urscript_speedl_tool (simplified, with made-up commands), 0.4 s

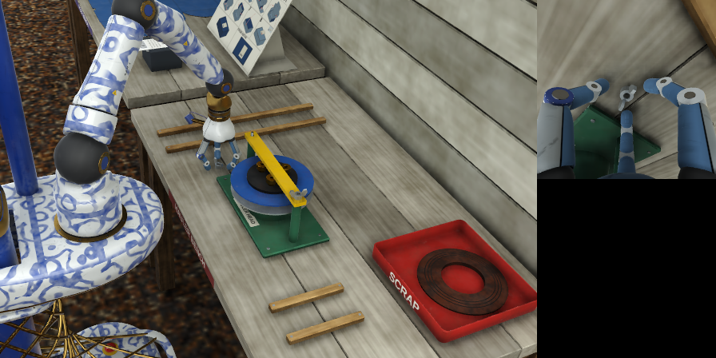R -79 1044 1437, 0 100 -1, 80 1 60, 52, tips 0 -34 146, 29 17 146, -30 17 146. Base. Camera 1063, 4 61 79, 100 -6 0

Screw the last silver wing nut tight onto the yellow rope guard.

speedl(in_tool([0.000, 0.000, 0.011, 0.00, 0.00, 0.00]), a=5)
rq_move(172)
set_thumb([0.000, 0.013, 0.000])
set_index([-0.006, -0.003, 0.000])
set_middle([0.007, -0.005, 0.000])
set_base([0.000, 0.000, 0.000])
